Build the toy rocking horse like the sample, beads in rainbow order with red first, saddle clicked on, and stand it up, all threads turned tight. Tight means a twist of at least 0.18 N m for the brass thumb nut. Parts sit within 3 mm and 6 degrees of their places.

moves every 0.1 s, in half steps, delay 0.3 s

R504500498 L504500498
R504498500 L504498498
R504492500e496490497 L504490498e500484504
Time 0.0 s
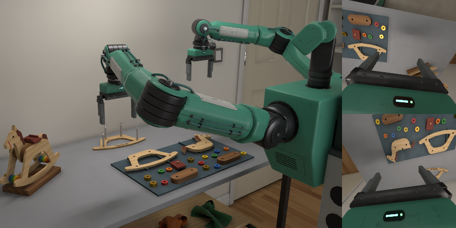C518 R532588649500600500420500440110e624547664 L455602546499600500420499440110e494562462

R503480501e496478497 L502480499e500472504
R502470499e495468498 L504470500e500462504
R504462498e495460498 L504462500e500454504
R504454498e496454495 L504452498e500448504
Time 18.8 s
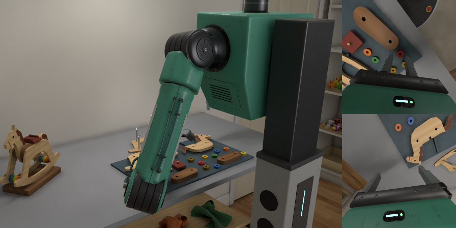C518 R560627666500600500405500469110e643532679 L495657555500600500473500404034e484625465

hold
L500510497
L499518494
L499528494
L499534494
L501534496
L501528496e495496496
L500520497
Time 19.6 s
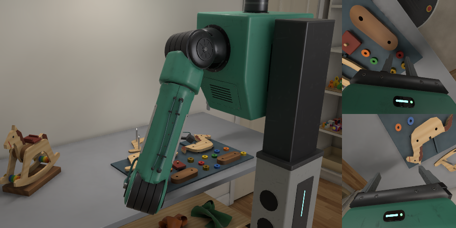C518 R560627666500600500405500469110e643532679 L495661555500600500473500404034e484624464

L500514500
hold
hold
L500502497
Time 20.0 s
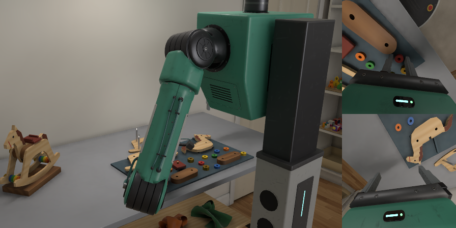C518 R560627666500600500405500469110e643532679 L495666555500600500473500404034e484623463

L500502497500500500481
hold
hold
hold
hold
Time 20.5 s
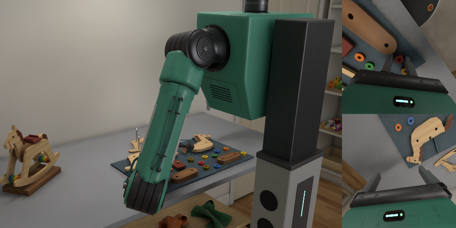C518 R560627666500600500405500469110e643532679 L495666555500600500473500404023e484623463

hold
L501490498500500500490
L500476500
L495462514
L487454533500502500500
L476456565500504500500
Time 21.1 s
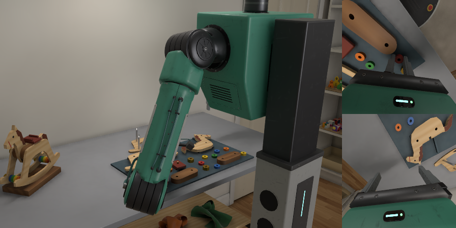C518 R560627666500600500405500469110e643532679 L495665555500600500473500404022e484624463

L466466590500504500500
L460474608500504500500
L457478616500504500500e452508632
L458478617500506500500e411478629
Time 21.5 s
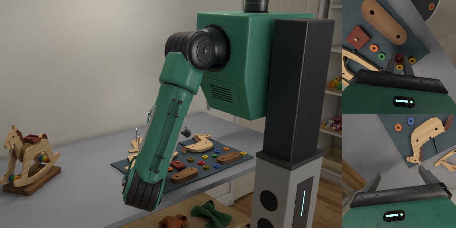C518 R560627666500600500405500469110e642532679 L490655567500600500471500404022e481629479

L457478616e385452624
L456478613501504498500e383436617
L456478613501504498500e392424614
L458480614501504498500e406414612
